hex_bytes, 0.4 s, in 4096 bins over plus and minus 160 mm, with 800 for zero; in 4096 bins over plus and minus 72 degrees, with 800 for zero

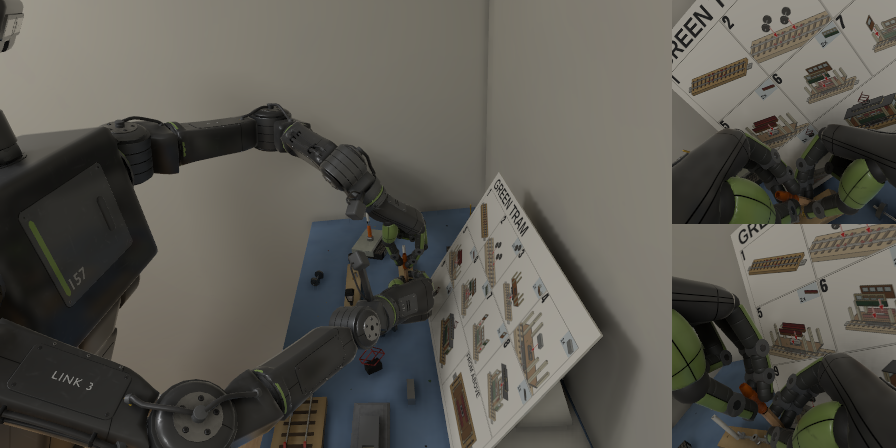R 63 554 724, 0 38 93, 100 0 0, 2, tips 15 37 125, 24 54 124, 7 53 124, -10 43 56, -22 42 51. L 59 508 726, -7 100 6, -100 -7 3, 1, tips 15 -39 124, 23 -56 124, 7 -56 125, -10 -42 58, -22 -41 53. Base. Camera 635, -7 49 87, 99 14 0

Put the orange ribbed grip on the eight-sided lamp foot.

7FD8027FB800800800FFF8008008008008008008008008008008008008008008008217F17FB7EE80037BFFF8008008008008008007F5810802800800800800800800800800800
